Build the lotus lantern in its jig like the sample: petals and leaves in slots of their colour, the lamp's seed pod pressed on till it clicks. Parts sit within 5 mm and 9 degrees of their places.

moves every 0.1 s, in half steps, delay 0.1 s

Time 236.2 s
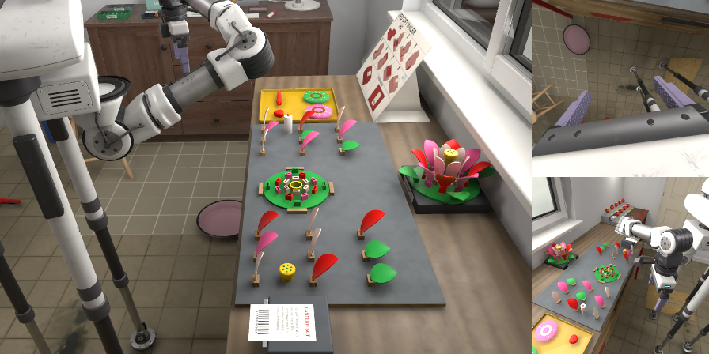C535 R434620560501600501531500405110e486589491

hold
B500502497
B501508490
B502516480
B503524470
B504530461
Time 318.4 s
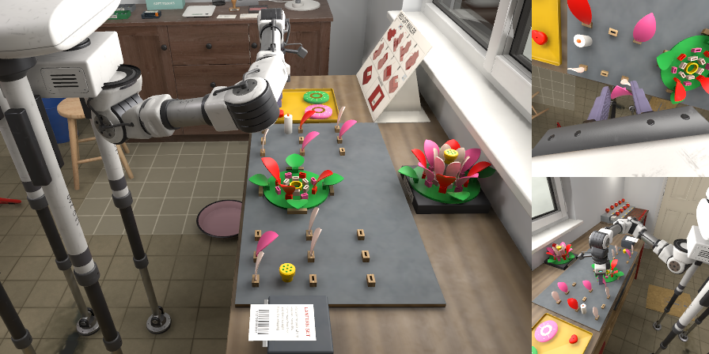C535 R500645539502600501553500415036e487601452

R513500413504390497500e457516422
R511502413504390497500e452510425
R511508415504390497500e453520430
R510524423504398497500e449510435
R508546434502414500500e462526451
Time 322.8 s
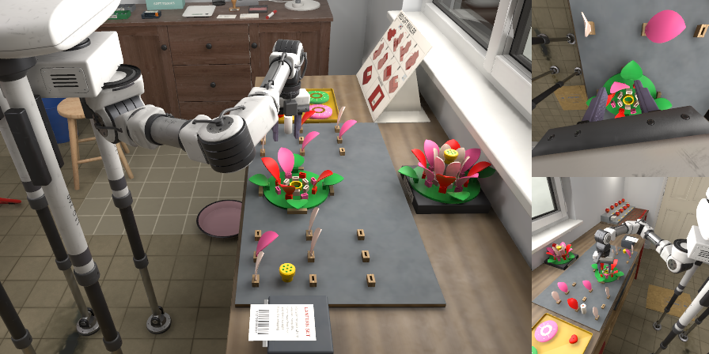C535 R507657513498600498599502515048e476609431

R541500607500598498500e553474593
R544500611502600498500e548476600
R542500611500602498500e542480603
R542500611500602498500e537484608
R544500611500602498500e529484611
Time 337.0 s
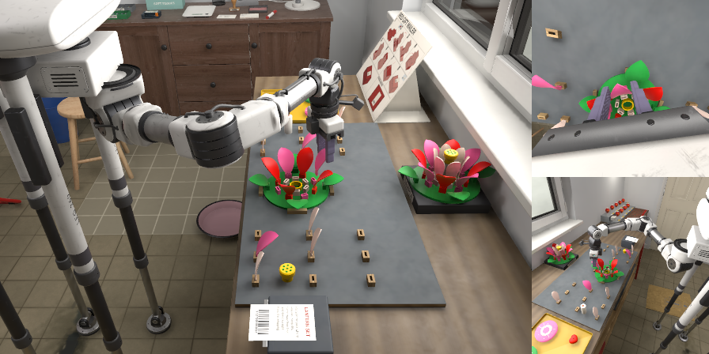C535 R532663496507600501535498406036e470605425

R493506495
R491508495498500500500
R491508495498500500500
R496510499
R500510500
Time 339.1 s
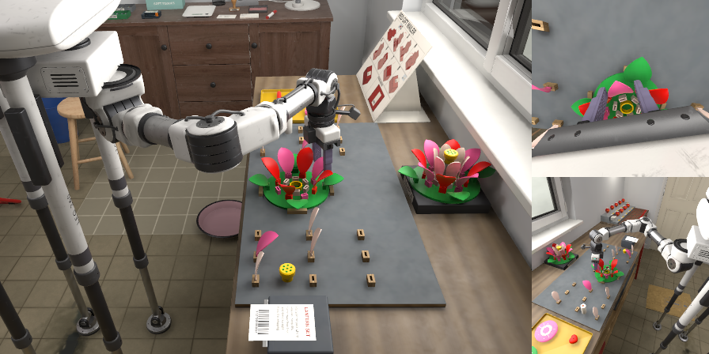C535 R530669495506600499535497406048e469607424

R500466500
R500450502e497472505
R498452514500504500500e504470514
R497468535500510502500e516476524
R495486559501518504500
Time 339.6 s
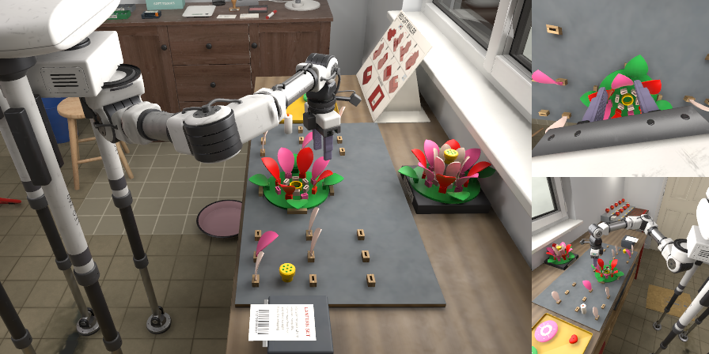C535 R529660496506600499533497406048e469603425

R495494584501524504500
R494498602499530504500
R493500612499532504500e553488581
R493502608501532504500e547488580
R493500596503528504500e537492571
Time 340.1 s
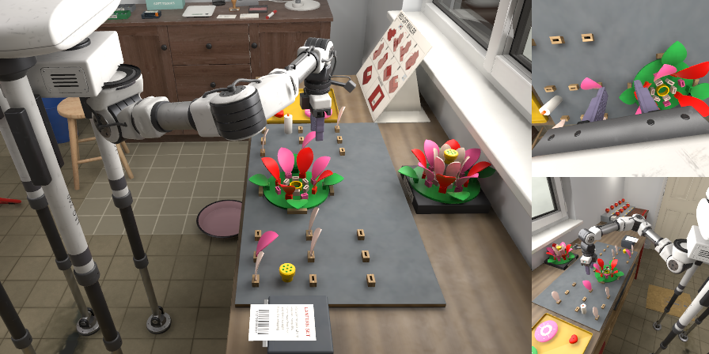C535 R528658520502600497510497401048e480600441

R495502572503520504500
R497510547500512502500
R498520525500506500500
R500524510
R500522500
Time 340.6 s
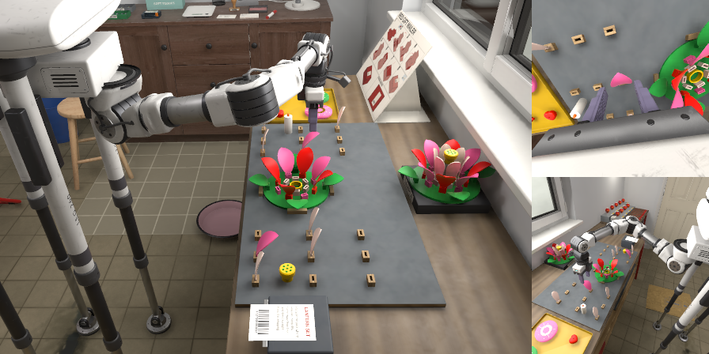C535 R527661534500600498496498400048e487600453

hold
hold
hold
R500506500500502500507
R502516500
R502530500500500502500
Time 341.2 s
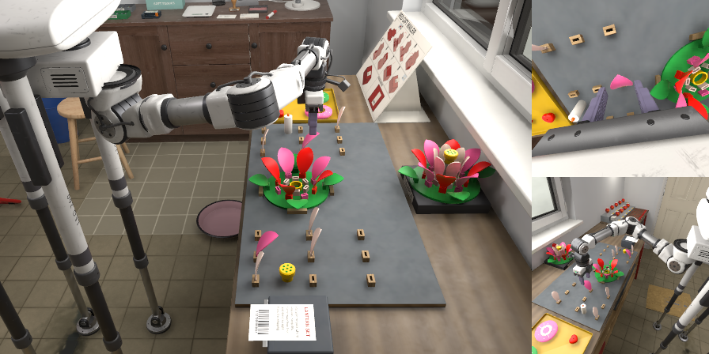C535 R527663534500600498496498400048e487602453

R500538498e504516499
R500534500e502512498
R500524500e502508500
R500512500
hold
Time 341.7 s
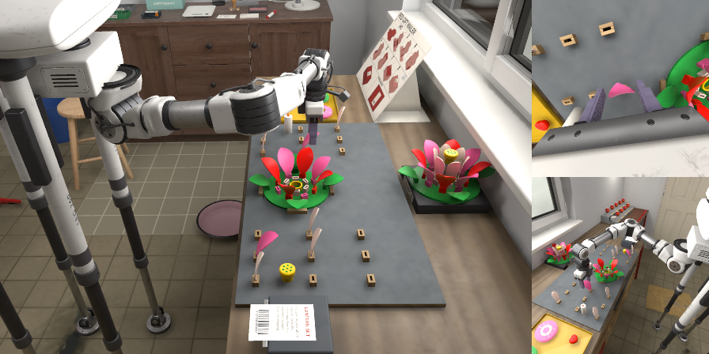C535 R527671534499600498496498400055e488605453

hold
hold
R500500500500500500478
hold
hold
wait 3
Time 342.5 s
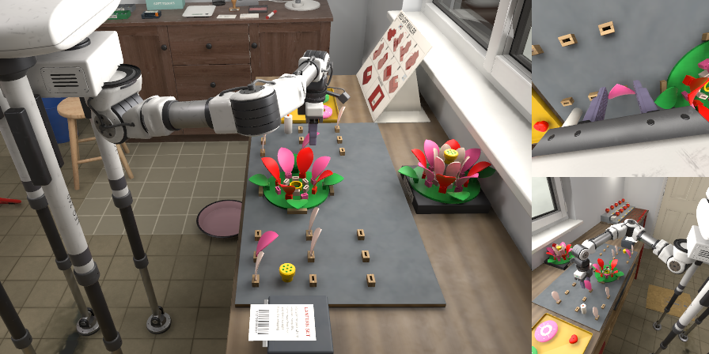C535 R527672534500600498496498400044e488605453

R500494500
R500482500
R500460498502502500500
R499434492502504500500
R496418474500514500500e479454481
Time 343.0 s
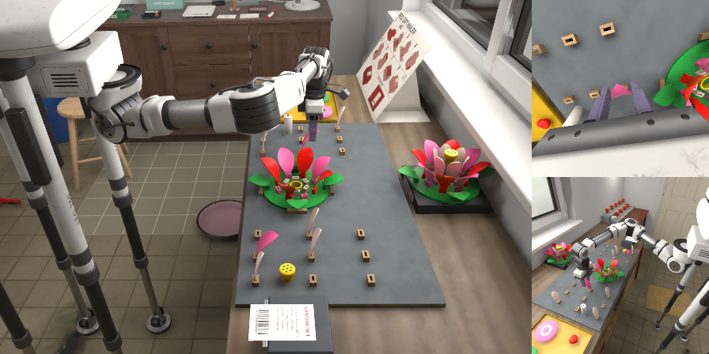C535 R527668534500600499495499400036e488604453

R495414452498524498500e466446467
R491426427498538498500e455452446
R487450403500550498500
R487474389500558498500e444500416
R486490383497560496500e443512418
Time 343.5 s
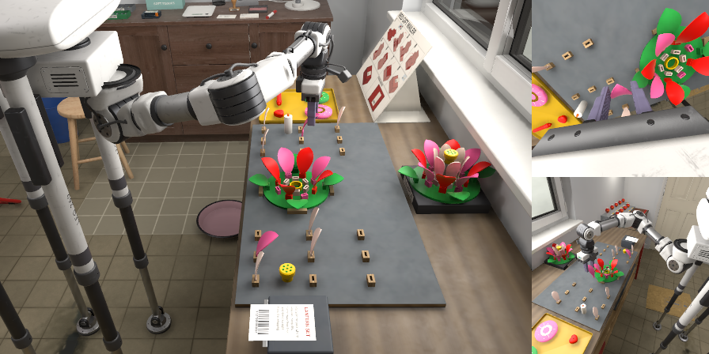C535 R525649519501600498469499405036e479593442

R486498383495560497500e438504425
R486500383496560499500e431492432
R486502385498560498500e428488440
R486502385498558498500e427488447
R488508395496554499500e434490456
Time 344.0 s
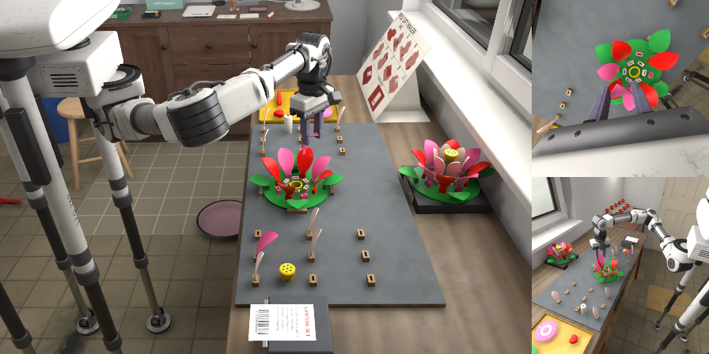C535 R521648489503600495425499434036e462593422

R488522411496546501500
R492544436496532501500
R496562462498518500500
R500562484498508500500
R499550494500504500500e499514494
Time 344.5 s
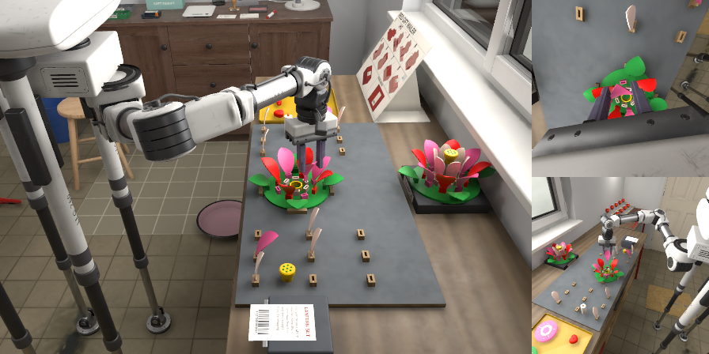C535 R519656469501600492407498464036e450595413

R500528500e500504498
R500510500e500504498
hold
hold
R499504504
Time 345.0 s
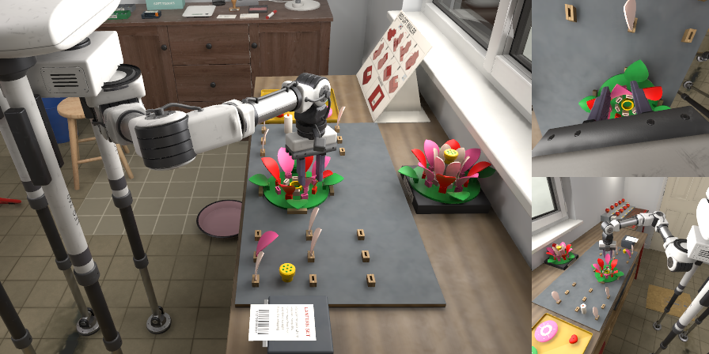C535 R519663468501600492406499466036e451598413

R497506507502498500500
R497508509
R499508506
R499510504
R498510502
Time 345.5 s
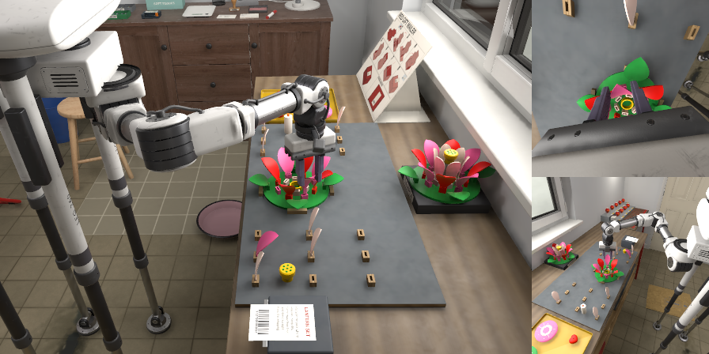C535 R518664470501600493406499465036e451599413

R498512500
R500512500
R500514502
R500516502
R500512500
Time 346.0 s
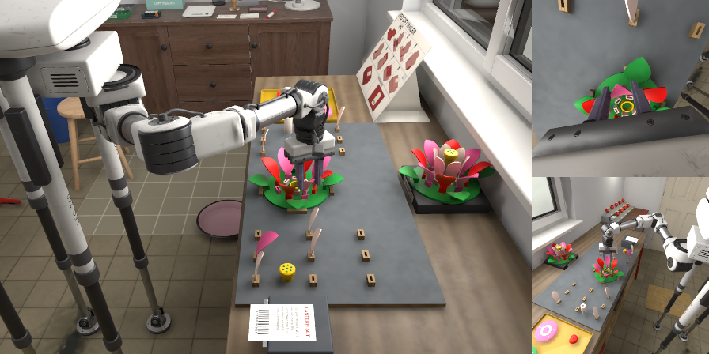C535 R518667470501600493406499465036e451600412

R500508498
hold
hold
R500502500500500500512
hold
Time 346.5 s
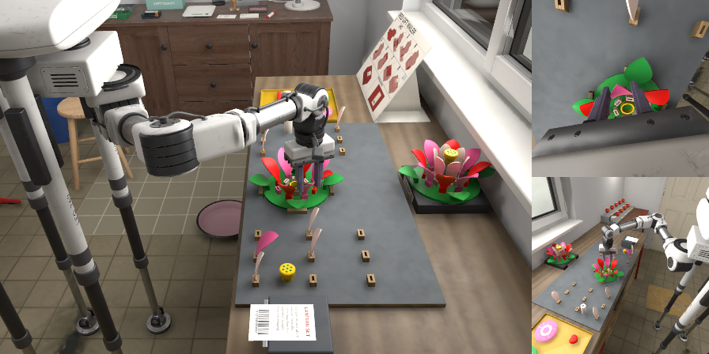C535 R518669470502600493406499465036e452601412

hold
hold
R500498500
R500488500
R500474500
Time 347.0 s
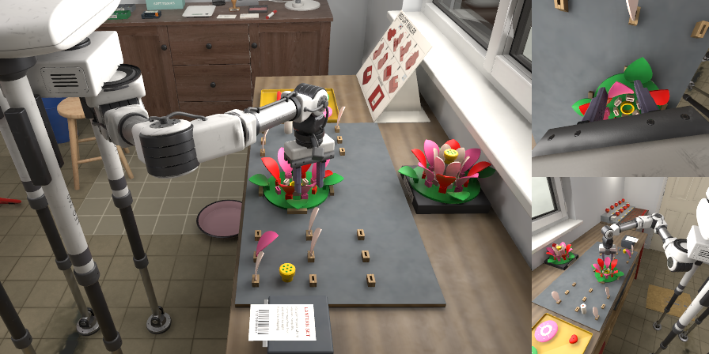C535 R518669470501600493406499465048e452601412

R500452498500498500500e492474503
R495440495500496500500e486468502
R487446482500484500500e473474494
R478464463502472502500
R464482437502454502500
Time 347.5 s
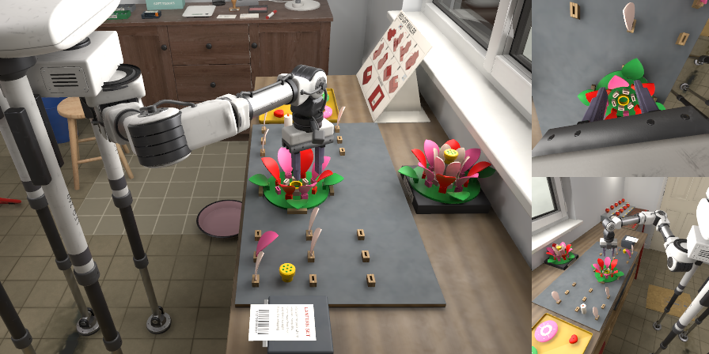C535 R517657467502600494409499458048e448596412

R453494418502440502500
R445500407502432502500e406530458
R442500404503428504500e401530463
R442500402501426504500e402534469
R442500402500426502500e407532478
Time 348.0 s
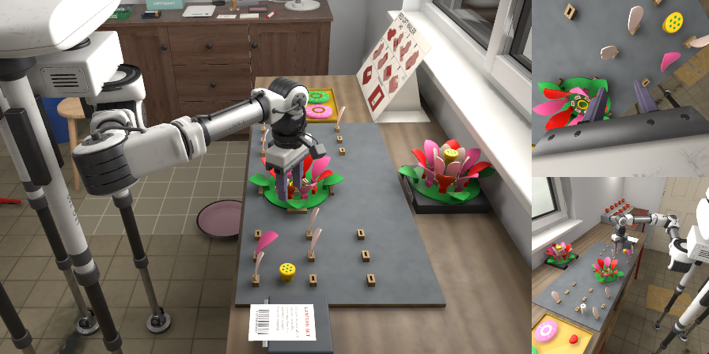C535 R504656446502600497445499416048e427602402

R447502409500432502500e417530485
R455504422500440502500e434522492
R469518446498458502500
R481532467498474502500
R490536485498488502500
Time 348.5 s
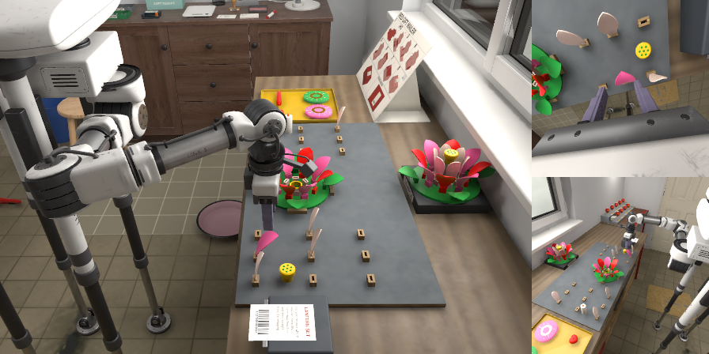C535 R493658426501600498492498400048e408609398

R497530494
R500516498500500500500
R500506500
hold
hold
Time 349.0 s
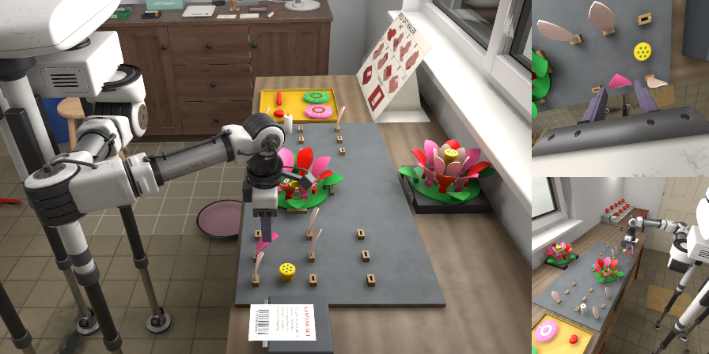C535 R492663425500600498495498400048e406613398

R502508502500500502507
R502516502
R502530502500498502500
R500536500
R500532500
R500522500
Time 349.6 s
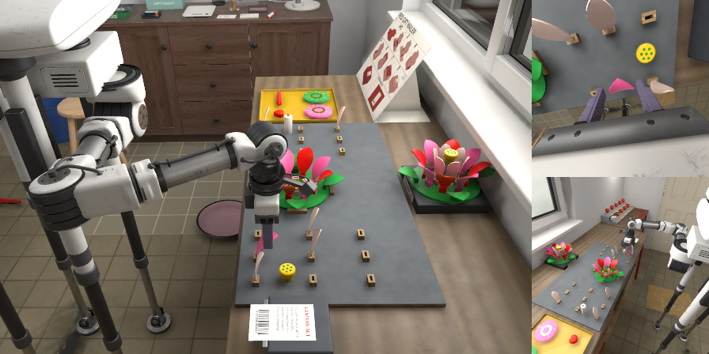C535 R492668425499600499496499400055e407616397

R502512500
hold
hold
hold
R498500500500500502478
hold
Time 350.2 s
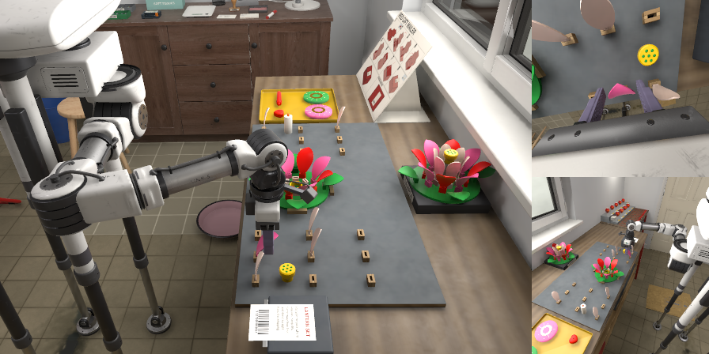C535 R492671425499600499496499400055e407618397

R500500500
hold
hold
hold
R500494500
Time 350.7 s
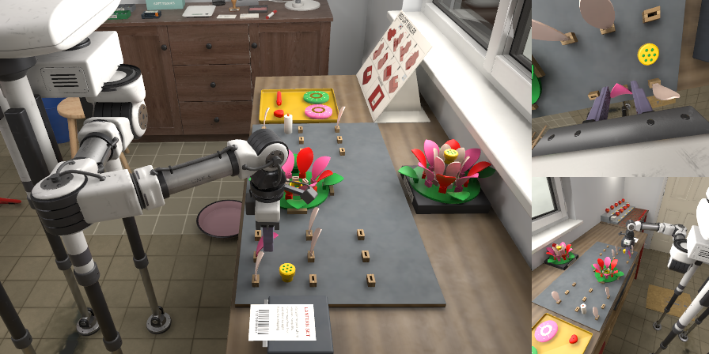C535 R492671425498600499496499400036e407618397

R500482500e496484501
R500460502500498498500e498474502
R501434506500492498500e503466504
R500416516500472500500e509460505
R500412528500448500500e517464505
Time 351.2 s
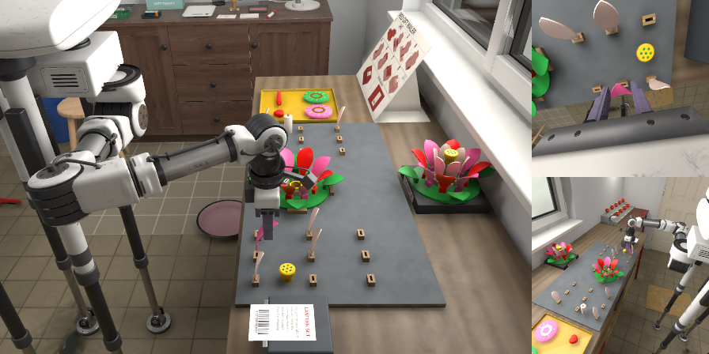C535 R492661426499600499501499400036e407613398

R501424542500422498500e515464506
R501448557501402496500e511464506
R500472563502390498500e519484503
R500490565504386497500e526508500
R502498562504384499500e527498502
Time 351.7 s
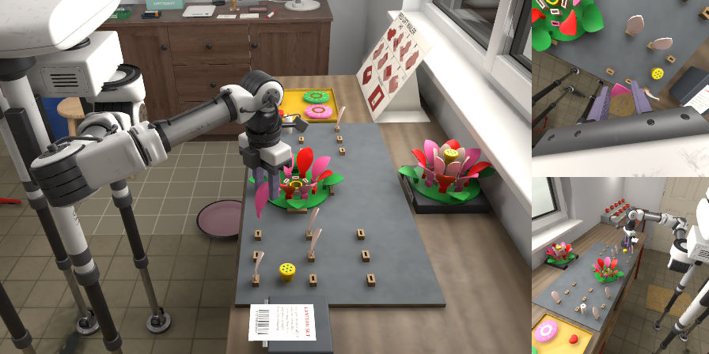C535 R492647439501600499571499430036e411605399

R500502563504384499500e531498503
R500500565502384500500e540514500
R500500565504384497500e539504504
R500500563504386499500e542494508
R498500563502386502500e550502508
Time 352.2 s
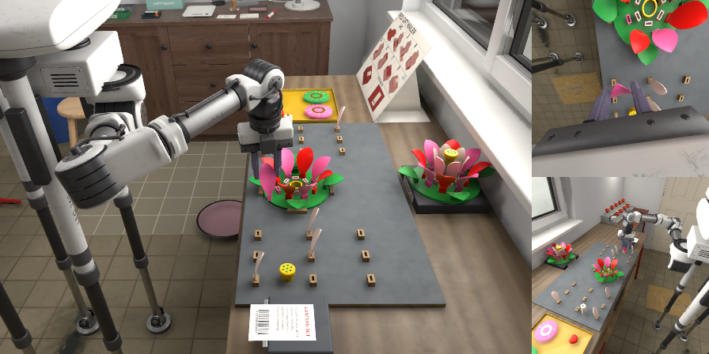C535 R492647455500600503597499525036e420606400

R498500563502384502500e551490512
R497500561502384502500e553494514
R497500561502384500500e552480520
R500502563502386502500e558488521
R499512557500394502500e560502521
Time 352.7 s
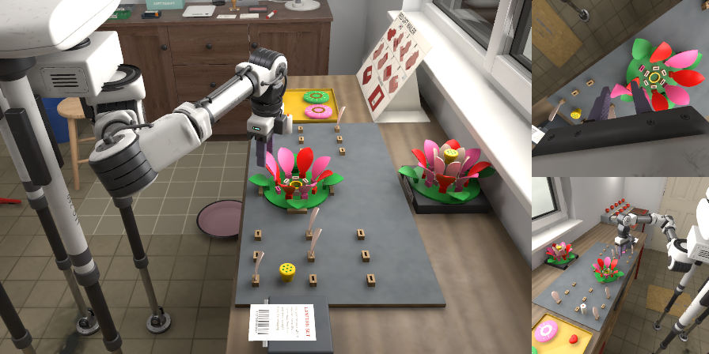C535 R492647471495600501528500596036e434604403

R499528547500408502500e557526517
R499548535500432500500e542538510
R501566520500460500500e525542502
R502566510500480500500e510536496
R500550502
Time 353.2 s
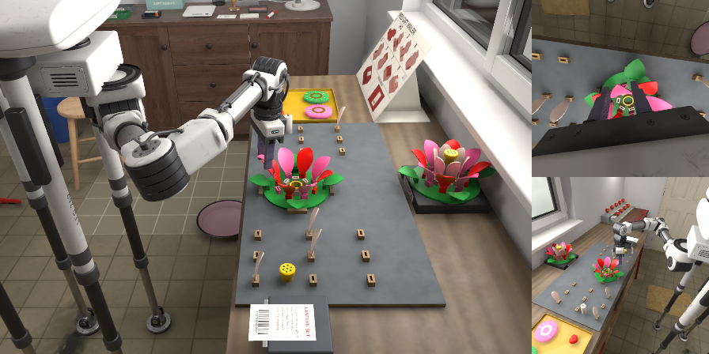C535 R492658481493600497467500594036e446609407

R500528500
hold
hold
hold
R504502501500502498500
R509504503499502496500
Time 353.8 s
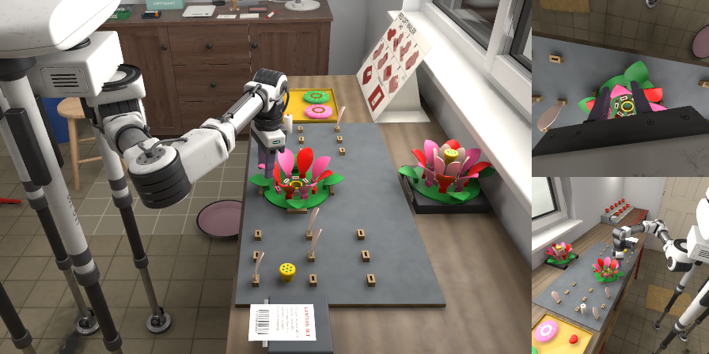C535 R492663481493600497465500594036e446613407

R511506504
R509506503499500496500
R506508501
R502510500
R502512500
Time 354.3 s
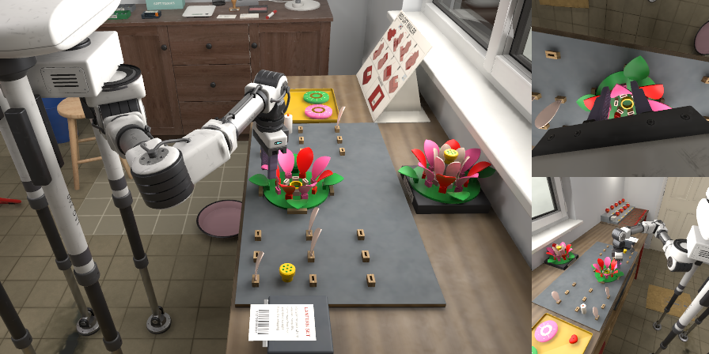C535 R494665482496600497466502594036e447613407

R502512500
R502514500
R502514500
R500512500
R500508500
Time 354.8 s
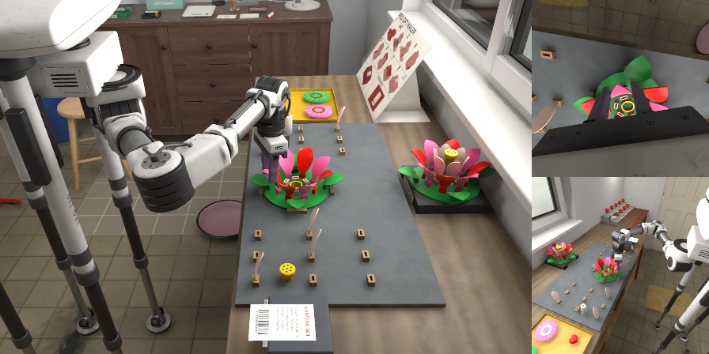C535 R494668481496600497466502594036e448615407

hold
hold
R500500500500500500512
hold
hold
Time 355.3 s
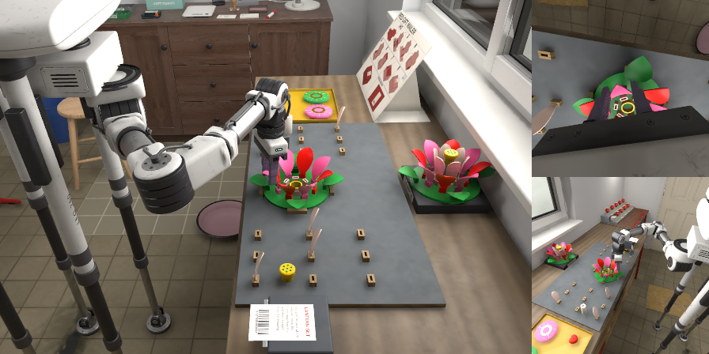C535 R494669482496600497466502594037e448616407

hold
hold
R500490500
R500474500
R500452498500504500500e499470504
R499436494500510500500e492460501
